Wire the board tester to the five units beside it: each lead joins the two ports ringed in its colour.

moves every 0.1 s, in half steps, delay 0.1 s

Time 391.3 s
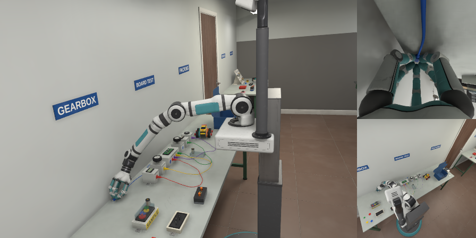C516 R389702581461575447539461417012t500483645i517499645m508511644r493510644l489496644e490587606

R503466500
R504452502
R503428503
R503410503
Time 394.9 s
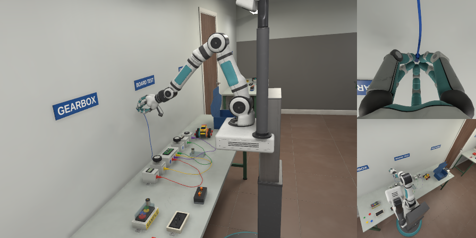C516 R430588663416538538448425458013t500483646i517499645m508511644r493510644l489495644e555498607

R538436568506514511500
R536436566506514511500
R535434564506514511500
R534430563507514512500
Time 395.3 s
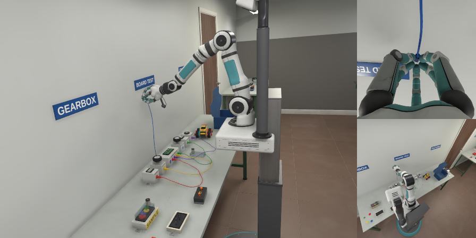C516 R438573678417530547449423461013t500483646i517499645m508511644r493510644l489495644e563496606

R533428561507512512500
R531426560507512512500
R530426555507512512500
R528426550507510512500
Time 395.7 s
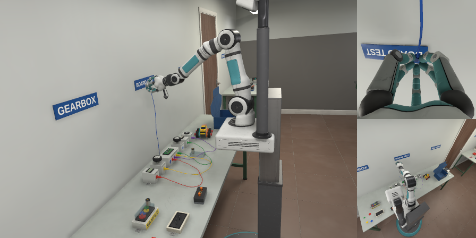C516 R444557692420520556453421461013t500483646i517499645m508511644r493510644l489495644e567495604

R523438538508508509500
R517452527505506506500
R510462515504504505500
R504468505504502505500
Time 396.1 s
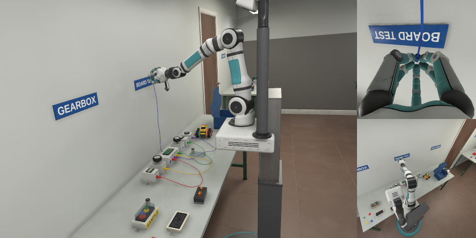C516 R448545699422513561455420460013t500483646i517499645m508511644r493510644l489495644e570495603

R503472500504500505500
R503472500504500505500
R503474500504500505500
R502476499503500503500
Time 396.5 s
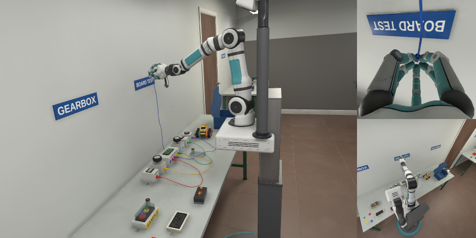C516 R448539700422508562458420458013t500483646i517499645m508511644r493510644l489495644e571495602

R502476499503500503500
R503476500503500503500
R503478500503500503500
R503478500501500504500
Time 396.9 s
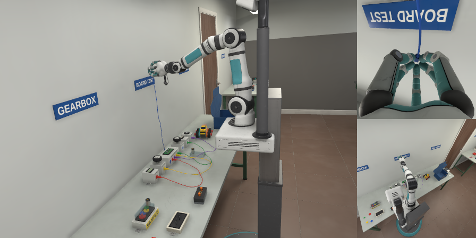C516 R448534700422505562460420456013t500483646i517499645m508511644r493510644l489495644e572495601

R503474500502500506500
R503474500
R503484500501500502500
R503492500
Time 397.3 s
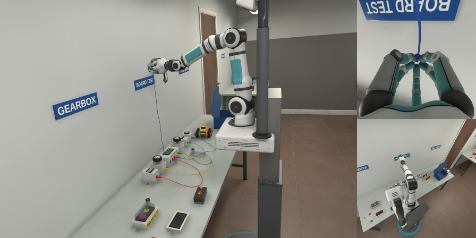C516 R448529699422502562462419455013t500483646i517499645m508511644r493510644l489495644e573494601

hold
hold
hold
R503484500503500503500
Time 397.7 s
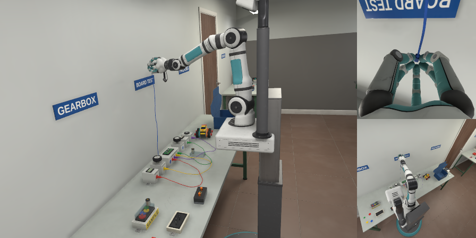C516 R448528699422502562462419455013t500483646i517499645m508511644r493510644l489495644e573494601

R503468500504500505500
R504456499505500506500
R504450499505500506500
R503442500506500508500
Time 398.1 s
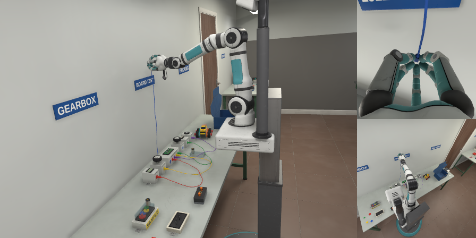C516 R448521699422497562465419452013t500483646i517499645m508511644r493510644l489495644e574494600

R501436502508500509500
R504434502508500509500
R504434502508500509500
R503446500506500508500
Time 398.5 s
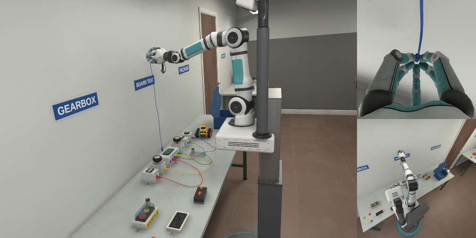C516 R448507700422489562470420448013t500483646i517499645m508511644r493510644l489495644e575494599

R503462500505500506500
R509478505501502504500
R520494512
R535500520500506500500
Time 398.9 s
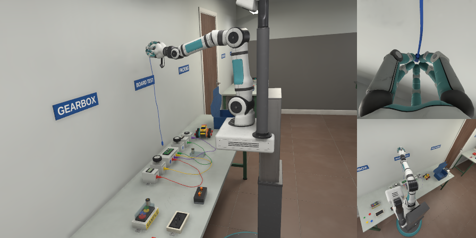C516 R449500700423485562473420446013t500483646i517499645m508511644r493510644l489495644e576494598

R549500527500510500500
R562498537500512500500
R573498544500514500500
R577500546500516500500
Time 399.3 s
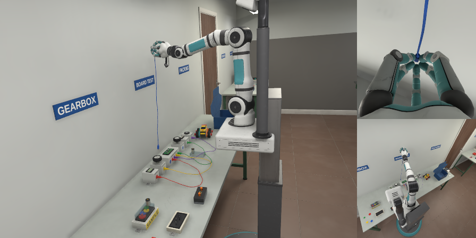C516 R460500707428485567468420448013t500483646i517499645m508511644r493510644l489495644e579494595

R578500547500516500500
R578500547500516500500r501500500
R576500548500518500500
R575498547500518500500
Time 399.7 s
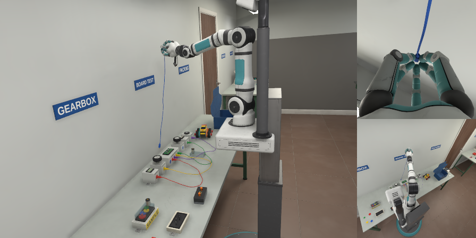C516 R478500718436485576462420452013t500483646i517499645m508511644r493510644l489495644e581494593

R577500546498516501500
R577500546498516501500
R576500548500518500500
R576500548500518500500
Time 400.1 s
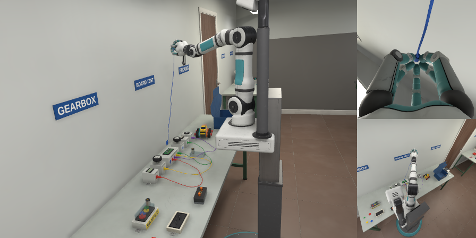C516 R494500728446485583457420458013t500483646i517499645m508511644r493510644l489495644e581494591

R575500547500518500500
R575500547500518500500
R575500547500516500500
R577500546500516500500
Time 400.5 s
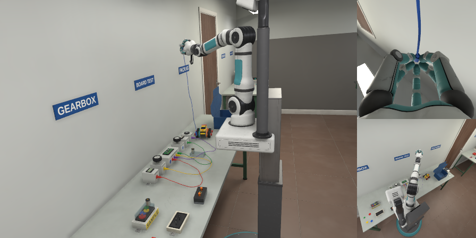C516 R511501739457485589452420464013t500483646i517499645m508511644r493510644l489495644e580494592

R577498546500518500500
R575498547500518500500
R575500547500516500500t500504498i494497498m499499499r501498499l501501499
R575500547501516502500t500503498i495497498m500499500r500499499l500501499
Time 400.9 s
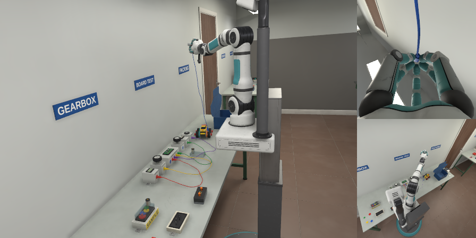C516 R528501750469485594447421470013t500483646i517499645m508511644r493510644l489495644e579494596

R575500547501516502500t500503499l500501500
R575500547498516501500
R577500546498516501500
R575500544500514500500
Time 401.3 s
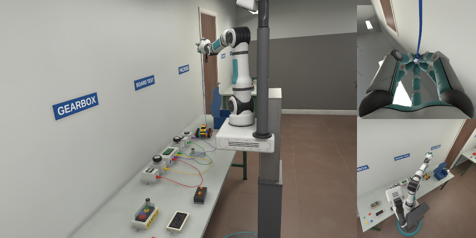C516 R545501761480485597445420476013t500483646i517499645m508511644r493510643l489496644e577494602

R575500544500514500500
R575500544500514500500
R574502545500514500500r501499500l501501499
R573510544500514500500l500501499
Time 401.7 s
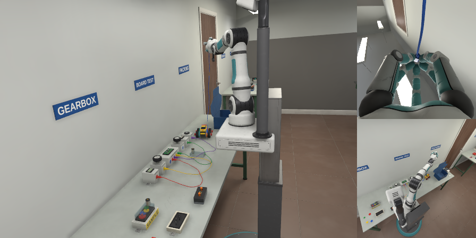C516 R562501771490485598443420482013t500483646i517499645m508511644r493510643l489496644e577495610

R568524542497514500500
R556544534494510499500
R542564522490506500500
R522578511487504500500
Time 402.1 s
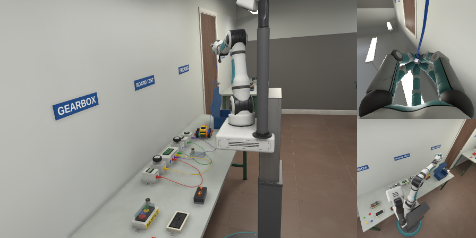C516 R576509780498489599441420490012t500483646i517499645m508511644r493510644l489496643e578497618

R506582501486502499500
R493584488484500500500
R485582479484498500500
R477576472484496500500
